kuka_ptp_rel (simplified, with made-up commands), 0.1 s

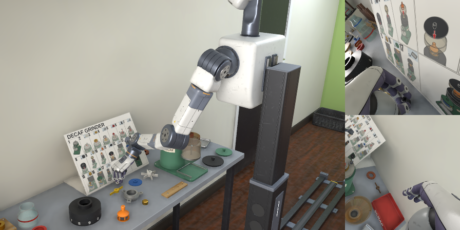R joints 5 53 2 126 62 -79 0, 450 -300 396, 0 0 -100, 87 50 0, 96, tips 15 -12 123, 21 106 124, 4 106 125, -13 107 122, -28 104 102. L joints 19 12 -30 56 -18 -73 104, 519 302 20, 0 0 -100, -30 -95 0, 0, tips 15 -40 124, 25 -57 126, 6 -51 124, -10 -40 63, -21 -40 58. Torso joints 921. Base. Camera -642 1353 961, 58 -73 -36, -77 -63 3

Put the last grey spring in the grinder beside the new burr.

L: PTP_REL {A1 -0.35, A2 0.35, A3 0.17, A4 1.52, A5 0.20, A6 -0.95, A7 -0.48}
L: SET_thumb({thumb_x -0.7, thumb_y 3.2, thumb_z 1.5})
L: SET_index({index_x -0.5, index_y 1.1, index_z 0.3})
L: SET_middle({middle_x 0.1, middle_y -0.8, middle_z 1.3})
